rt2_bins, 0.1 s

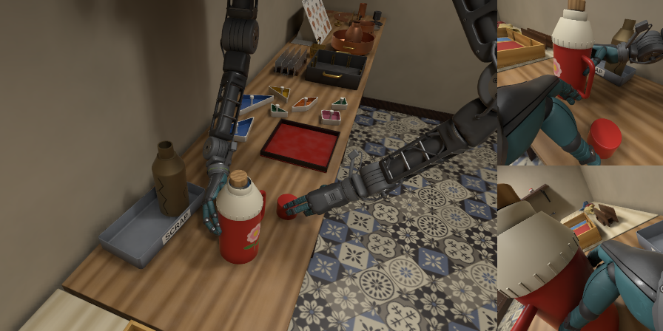R 393 82 107, -1 88 -48, 100 1 0, 96, tips 15 -14 122, 21 102 125, 5 100 126, -12 96 123. L 197 166 102, -11 -63 -77, -98 18 -1, 96, tips 15 9 124, 24 -102 125, 6 -102 125, -10 -41 66. Base. Camera 815 550 802, -55 -55 -63, -72 70 3

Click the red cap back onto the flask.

0 128 128 128 128 128 128 29 128 128 128 128 128 128 128 128 128 128 128 128 127 123 123 128 128 128 0 128 128 128 128 128 128 128 128 128 128 128 128 128 128 128
